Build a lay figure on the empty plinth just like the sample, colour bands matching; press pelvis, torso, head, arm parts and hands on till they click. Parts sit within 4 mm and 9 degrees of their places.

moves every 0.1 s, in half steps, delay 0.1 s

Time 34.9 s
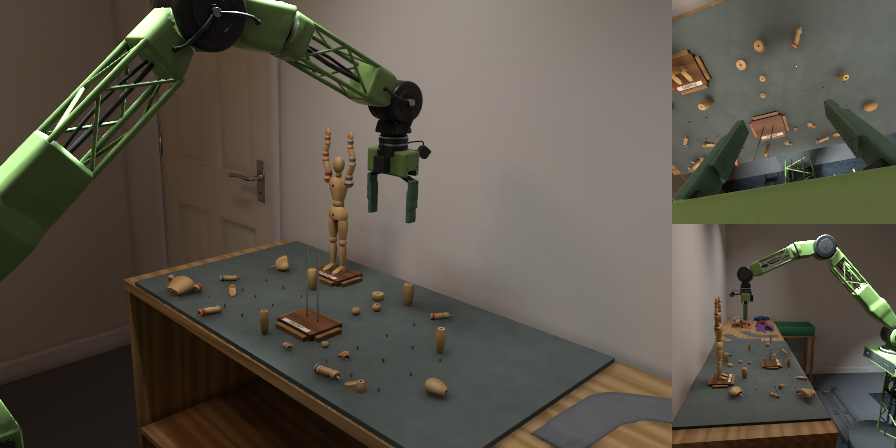C516 R532596594500600500566500425104e444492531

hold
R499504496503502501500
R495508489507504500460
R491516477516510502460
R488526465523518501460
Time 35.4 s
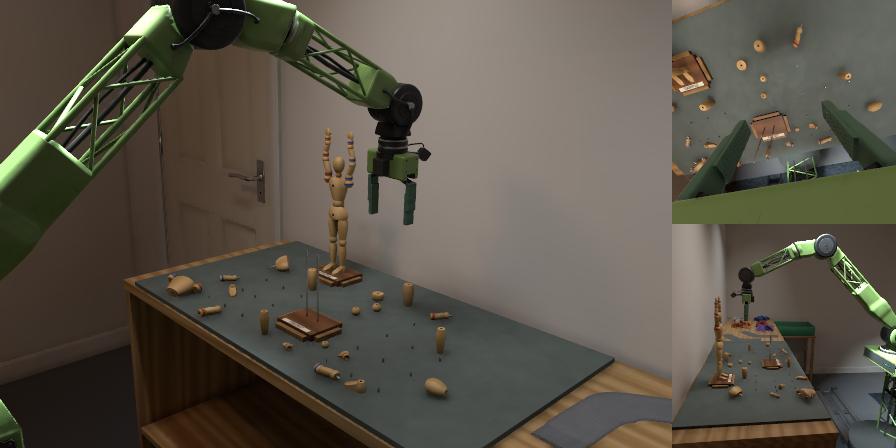C516 R531598591500600506564505423084e443489527

R486540451529526500460
R482548442532534498468
R483550432531540496500
R485556428529546493500
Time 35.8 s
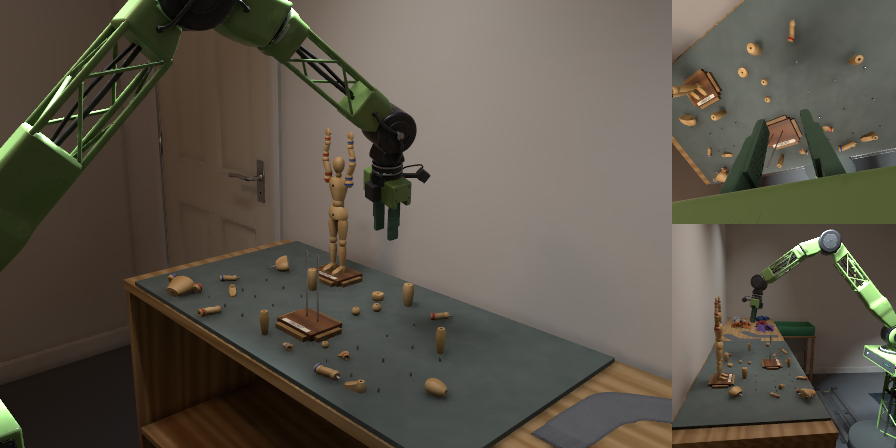C516 R527608579505596527544522413038e441482515

R487558424522550490500
R488560419515552487500
R489556420508550487500
R490548432502542489500
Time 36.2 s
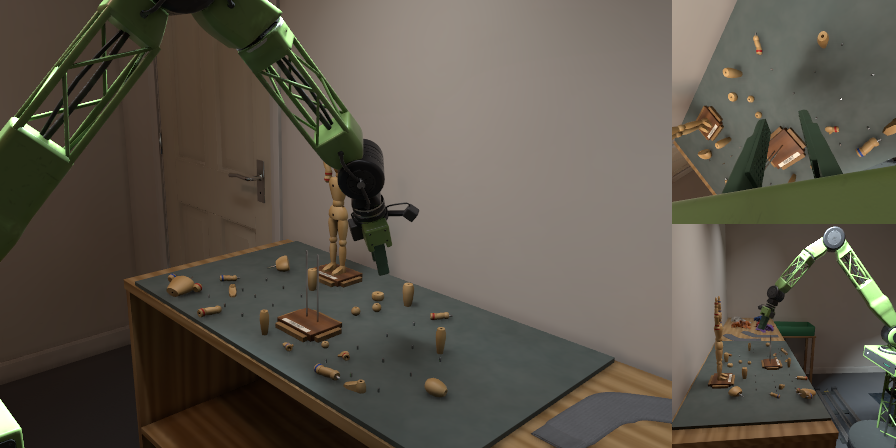C516 R525621562526591534511532406038e439477507

R492542442498534489500
R493540444495532489500
R495538446493530490500
R495532453493526493500
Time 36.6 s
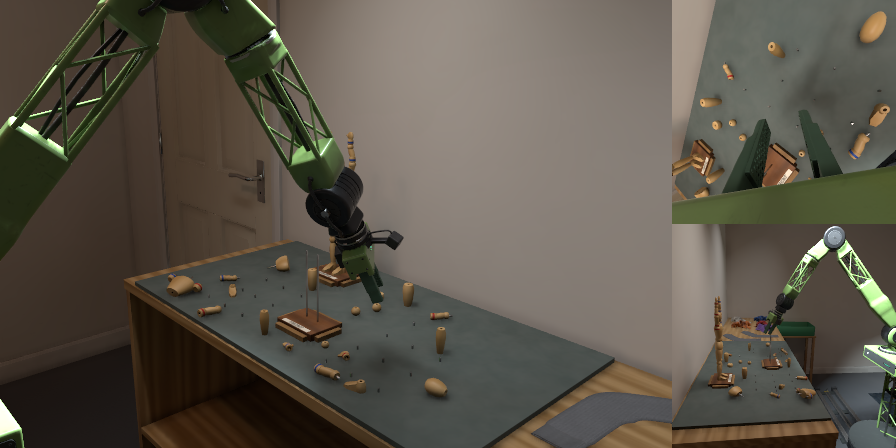C516 R524629550540589523490529405038e440477506

R492530457491522494500
R492532457488522493500
R492530457488522493500
R491534451486526493500
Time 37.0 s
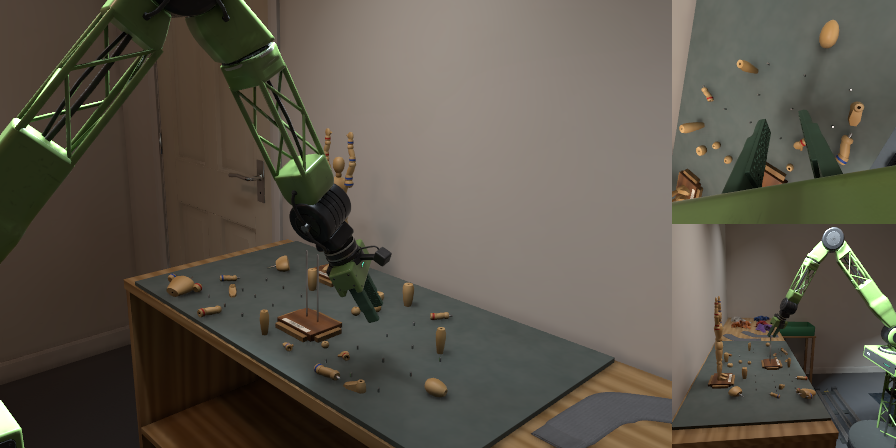C516 R522635540547588510475523406038e441479508

R488548429479536490500
R481562409469544490500
R477562409464542490500
R476550425468534493500
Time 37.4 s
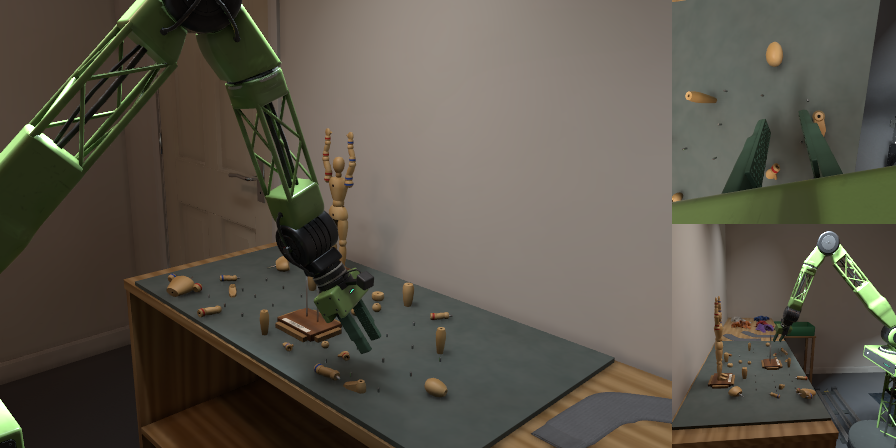C516 R519647523551583479450508414038e448487515

R483536451478522496500
R492524474486512497500
R497510492493506500500
hold
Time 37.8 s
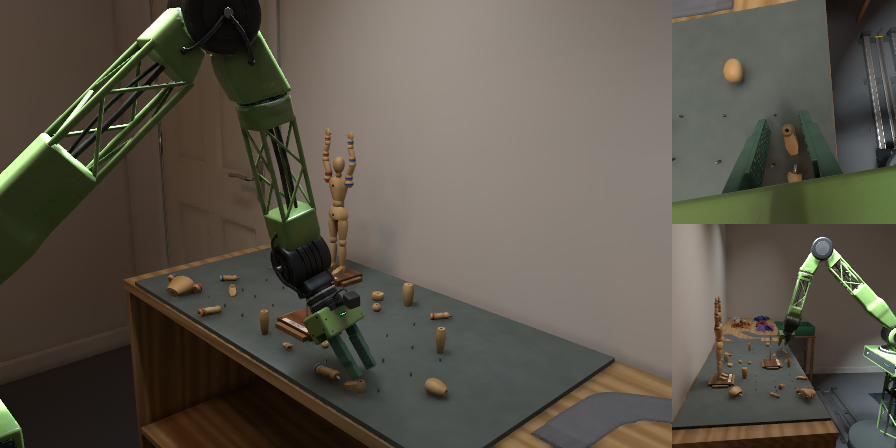C516 R516652516550579464441500419038e452493520

R500500500
hold
R500502500
R501510502
R501522502500498500489
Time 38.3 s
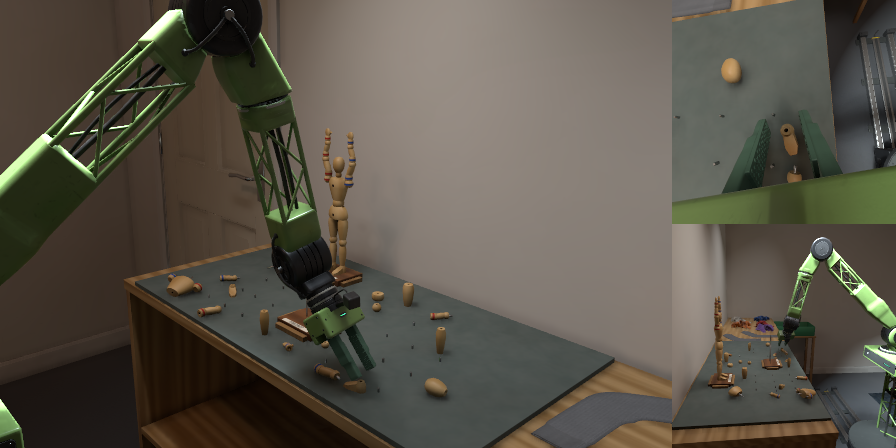C516 R516653516549579463441500419038e452494521

R502532503500496500500
R501536502502494499500
R499530503
R500518500500498500473
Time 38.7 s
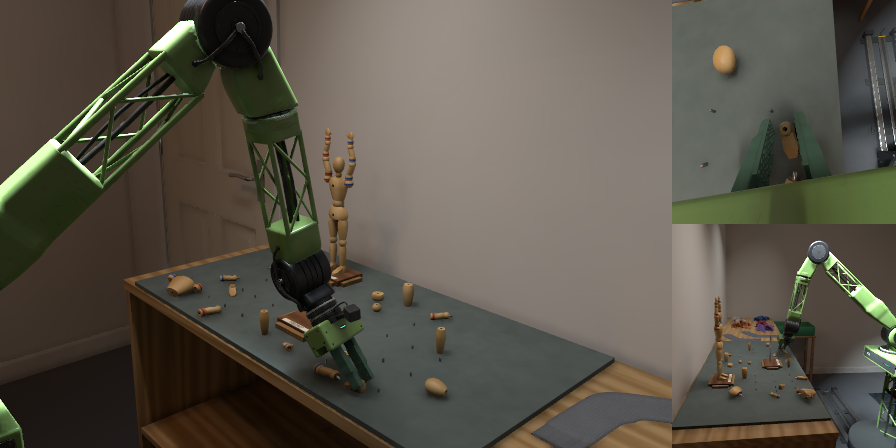C516 R517660516551579465443500418027e457499523

hold
R500502500
hold
R500500500
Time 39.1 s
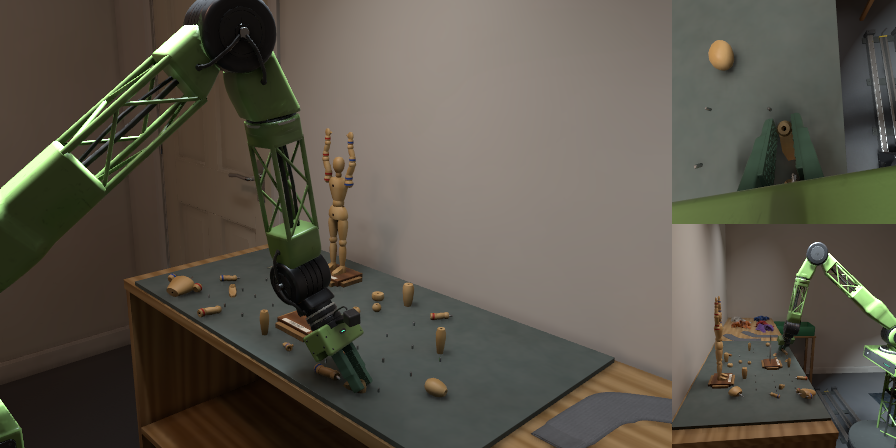C516 R517661516551579465444500417019e457499523

R500494500
R499484503
R497464514502492499500
R496446529505480497500
R492428552509466496500
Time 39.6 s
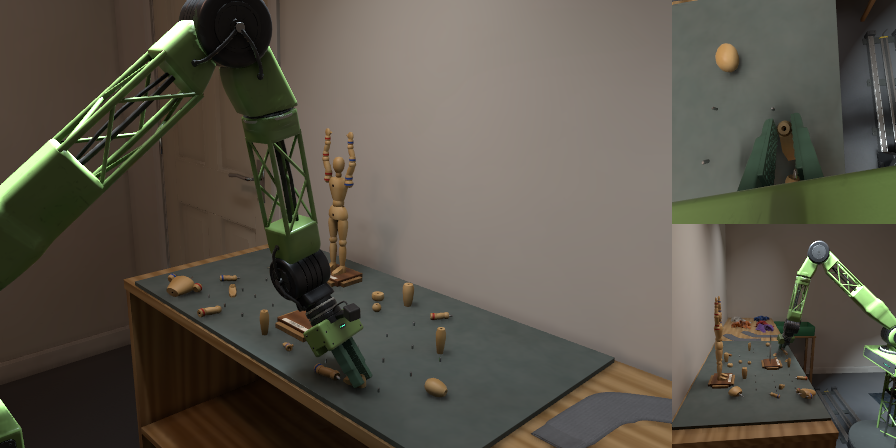C516 R516655518553579468447501415019e452493521

R488418576512456497500
R479416594512448497500
R473420606511442498500
R468426609508440497500
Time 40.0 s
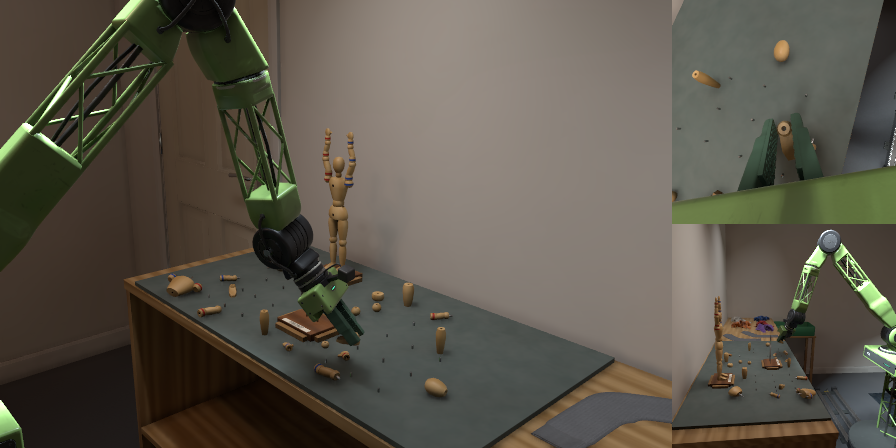C516 R513638536561579494479509403019e436479517

R465432608506442498500
R465436608503444498500
R465440606501446497500
R464444604498446497500
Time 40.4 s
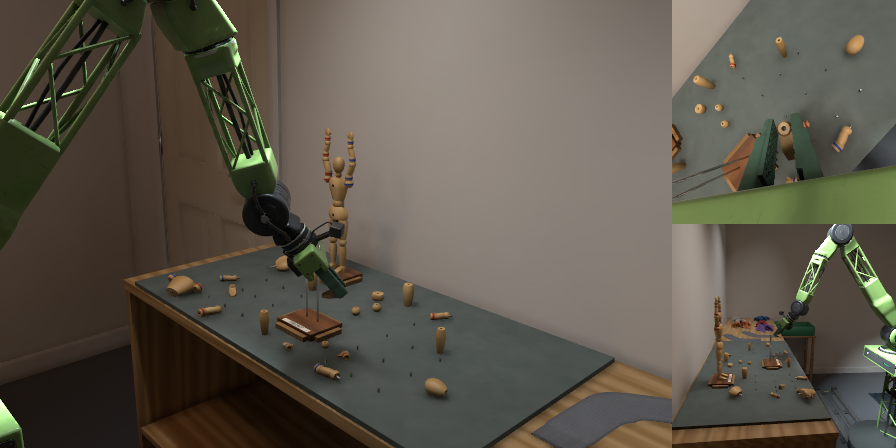C516 R505623559559577522521512403019e424470515

R463452602493446497500
R464460597491450497500
R468474585489456495500
R474490568489464495500
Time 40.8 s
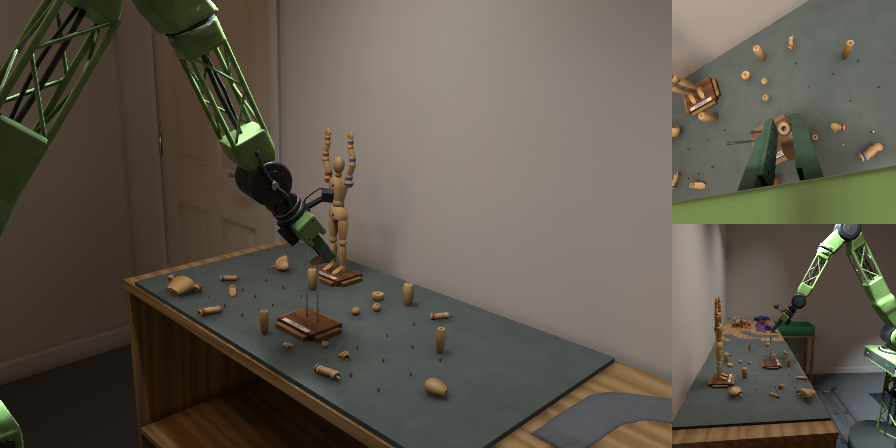C516 R498614579550578538555505417019e416467517

R484502545493476497500
R491508523497488499500
R497506509
hold
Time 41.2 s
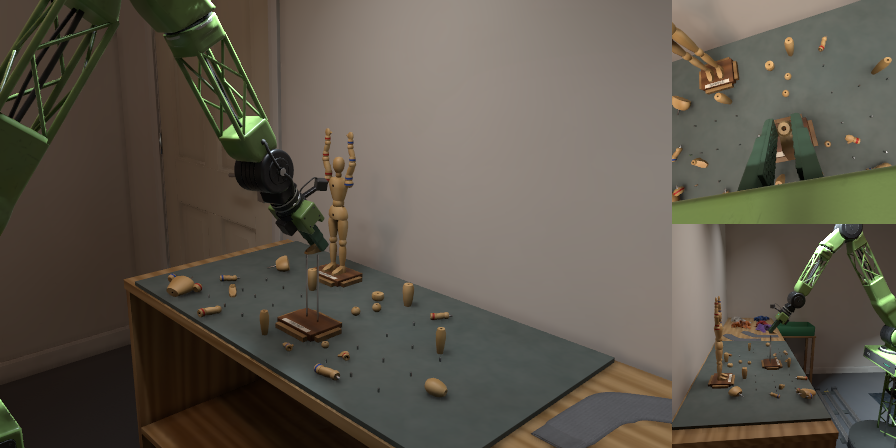C516 R495614588545579542567500426019e416468520

hold
hold
R500502500
R501506497499502498500
R501510497
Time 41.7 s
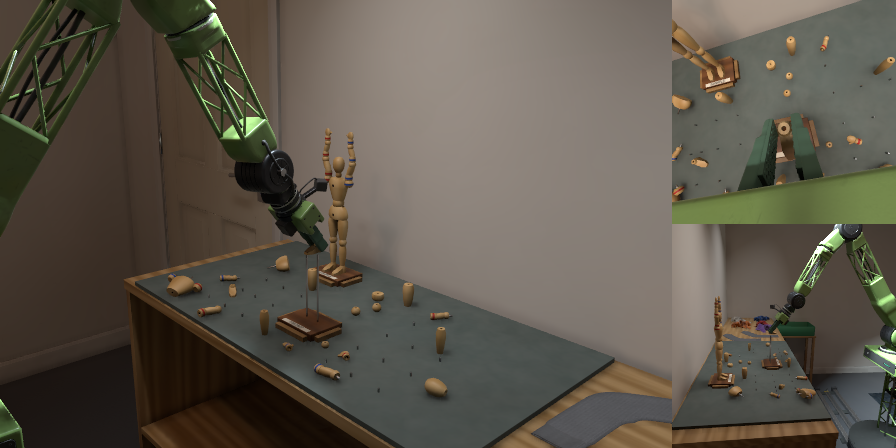C516 R494614588545579542567500426019e416468520

R502512499
R502512499
R500510500
R498506501
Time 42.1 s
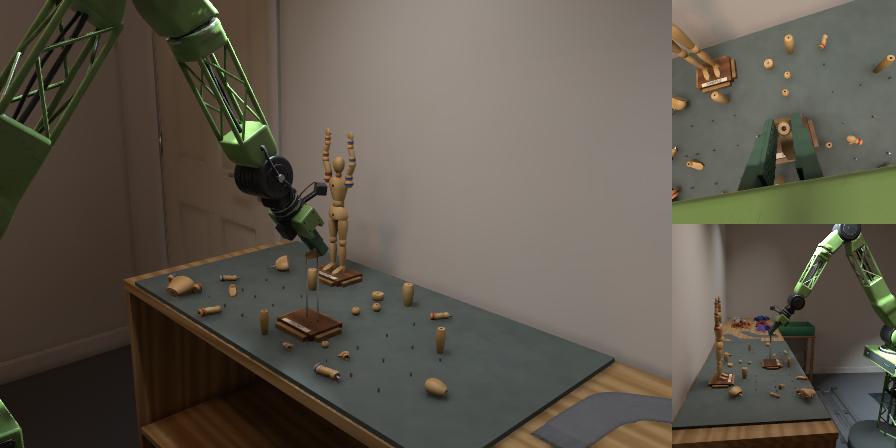C516 R495617587546579541567500426019e418470522

R500504500
hold
hold
hold
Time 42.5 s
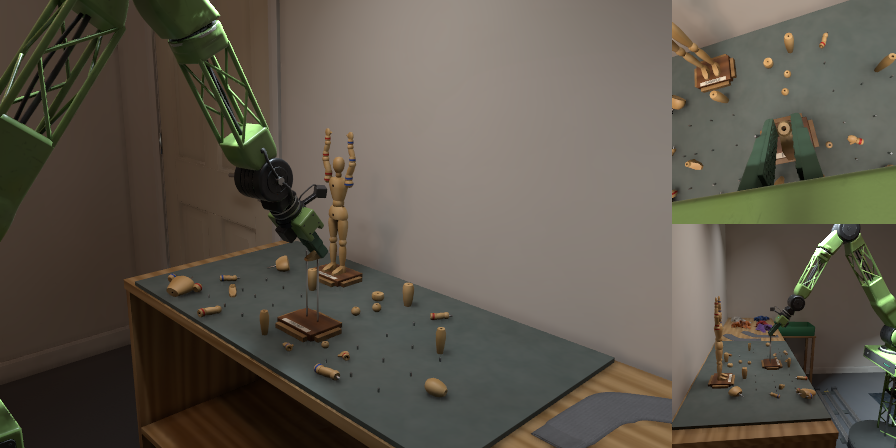C516 R495618587546579541567500426019e418470522

R500510500
R500524500
R500546500
R500560500
R501568502
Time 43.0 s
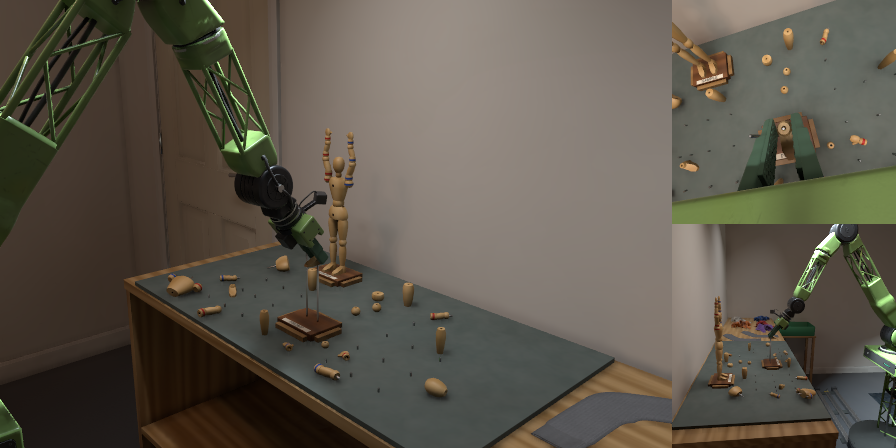C516 R494625587546579541567500426019e423475526

R500570500
R500572500
R500572500
R500572500
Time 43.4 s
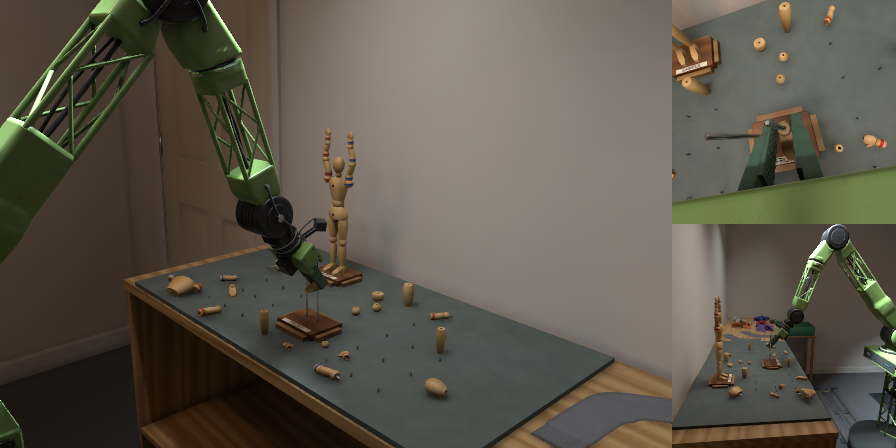C516 R495640587546579541567500426019e432485534

R500568500
R500558500
R500546500
R500528500
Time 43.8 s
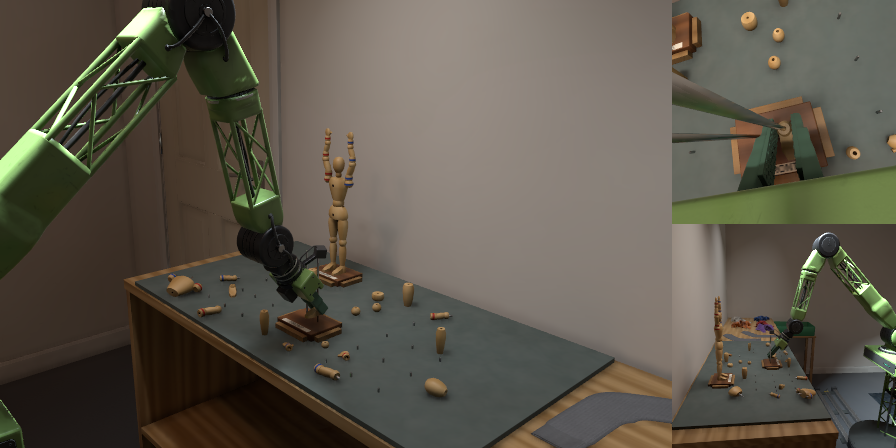C516 R495653587546579541567500426019e440494540

R500514500
R499504498
hold
hold
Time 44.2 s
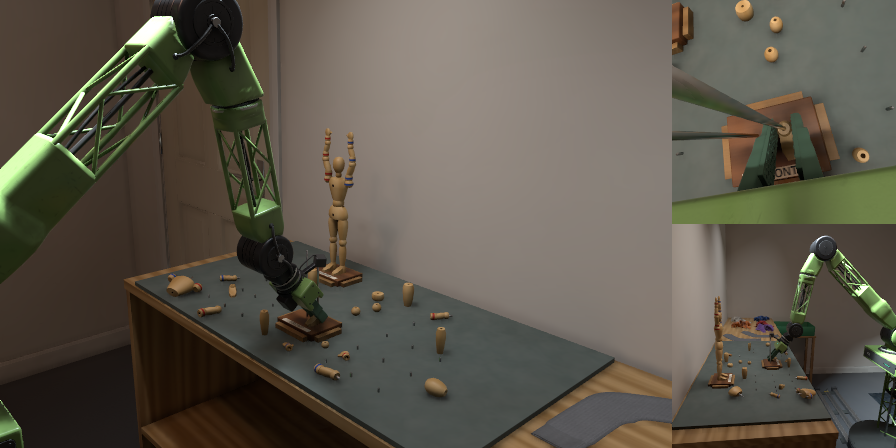C516 R495656587546579541567500426019e440495541

R500500500
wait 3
R500500500500500500510
R500500500500500500508
hold
hold
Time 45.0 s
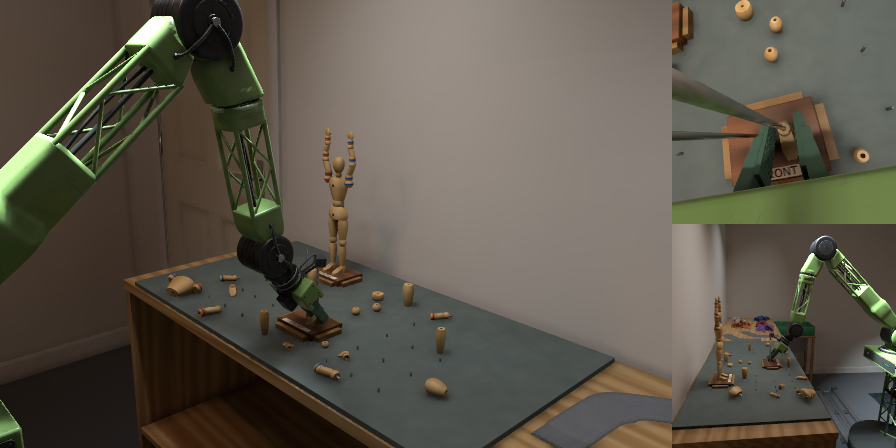C516 R495656587546579541567500426027e440495541

hold
R496496498
R487488492
R473480485499500503500
R454476485499498503500
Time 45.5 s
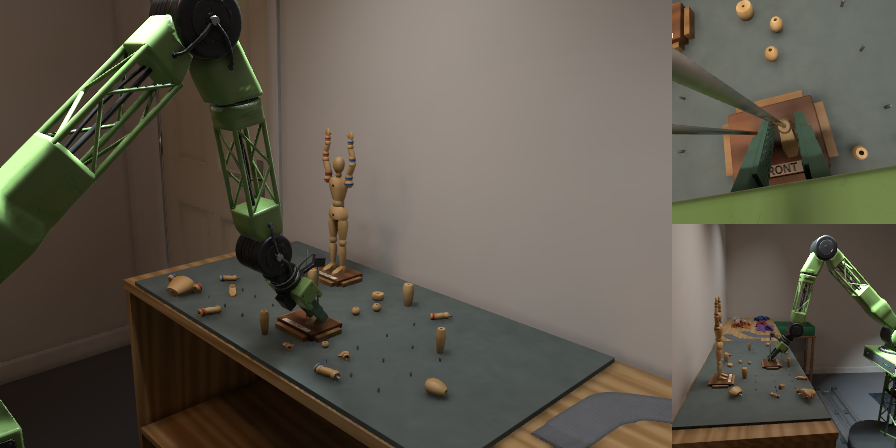C516 R493654586546579541567500426027e438493539

R431476494498494504500
R411478507496488505500
R397482526496480505500
R390488548498472504511
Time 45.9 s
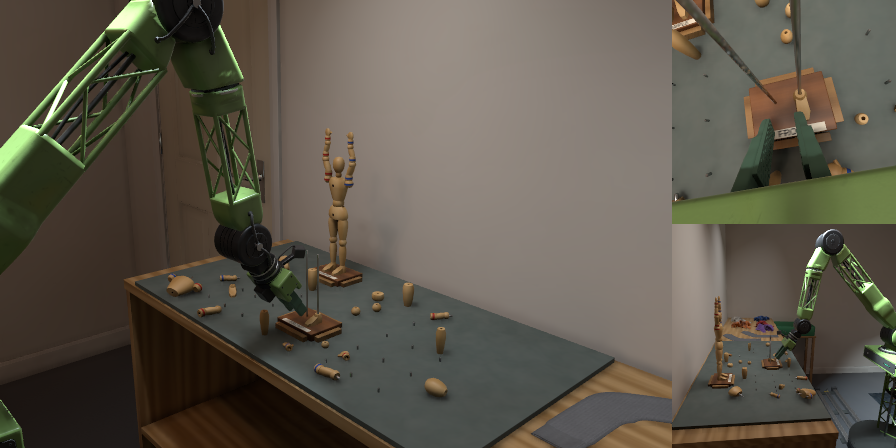C516 R476649586541581543572500430027e428486540

R392492569501462504500
R395494581503454505500
R402496591505448504500
R407498597505444504500
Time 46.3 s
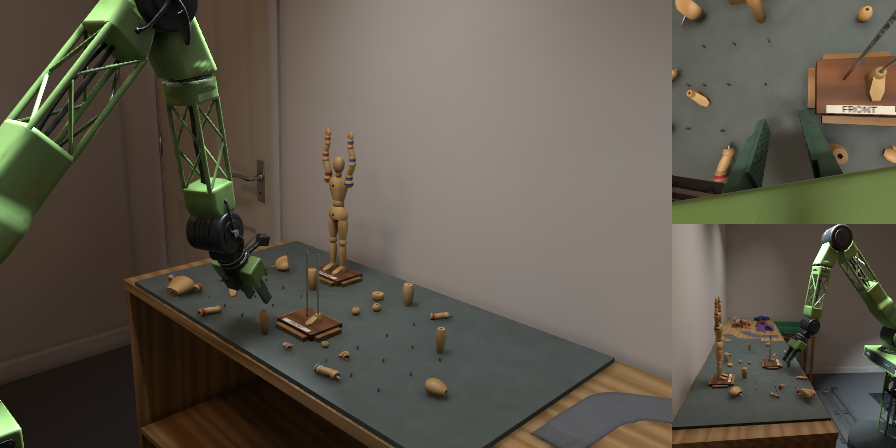C516 R453647601525581553589503454038e418484547

R417500605504442502500
R430504608504444499500
R449510607504448499500
R471514600503452498500
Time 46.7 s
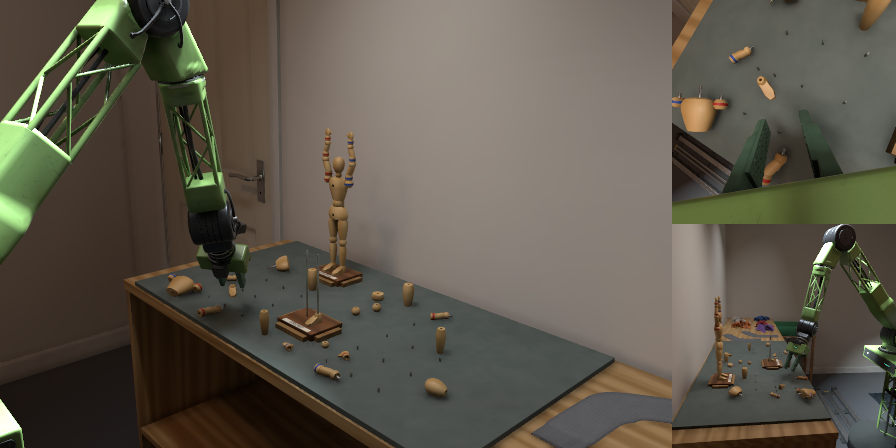C516 R436648623501580560600503493038e414489557

R490516582504462495500
R502516559504474495500
R508514533502486499500
R507510514502494499500
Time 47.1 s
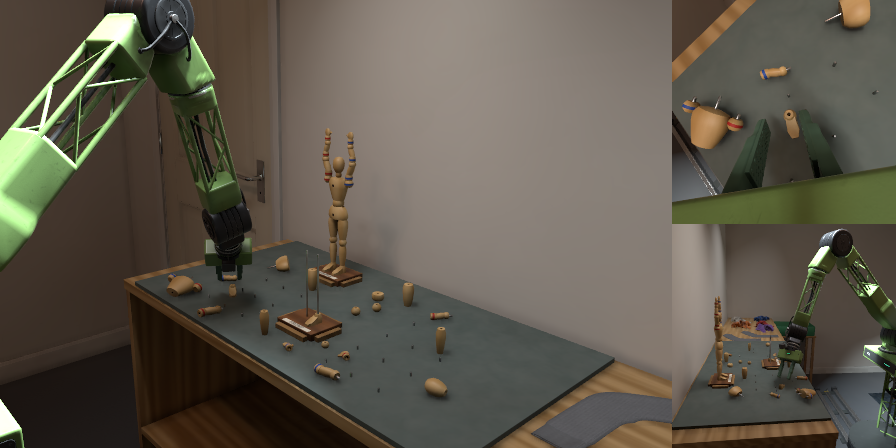C516 R434651639489579560598500518038e416495563

R503504505
hold
hold
hold
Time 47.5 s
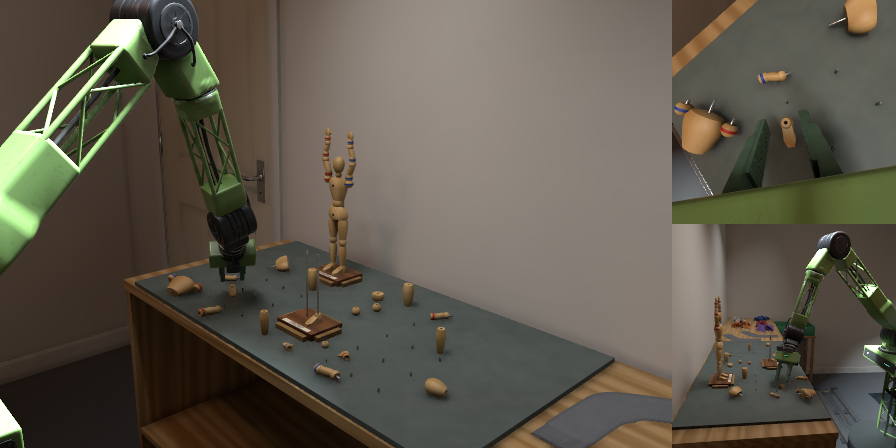C516 R435652640488579561598500519038e416496564

R500510500
R500524500500504500489
R500536500500506500500
R499538498500506500500
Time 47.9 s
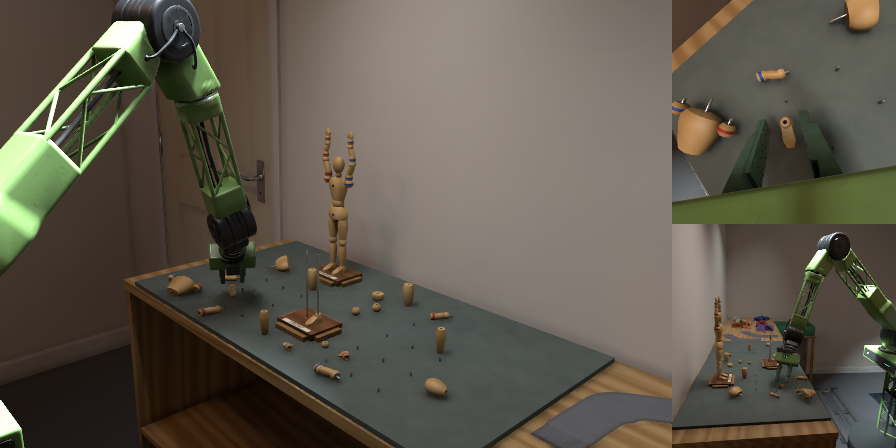C516 R435656640489579561598500518030e417499566

R500528500
R500516500500502500473
R500506500
hold
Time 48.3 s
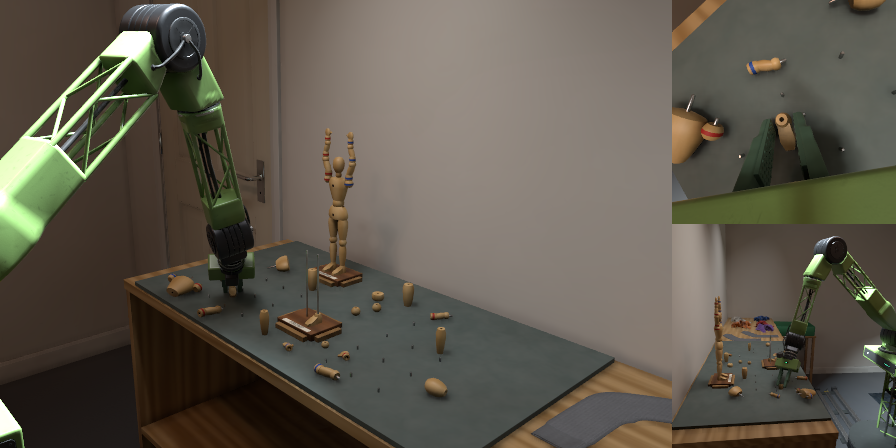C516 R435661640491579561599500515018e418502569

hold
hold
R500494500
R502482499500502500500
